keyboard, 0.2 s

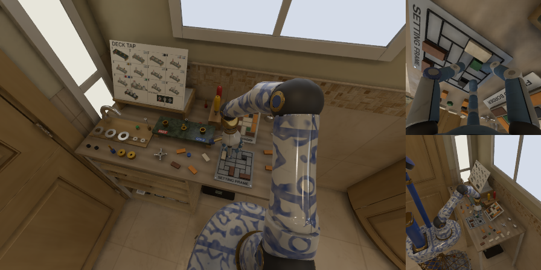R 141 713 434, 15 98 -15, 24 11 97, 37, tips 0 -27 147, 22 14 147, -23 13 147. Base. Camera 750, 0 80 60, 100 0 0

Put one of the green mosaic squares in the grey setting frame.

> r2
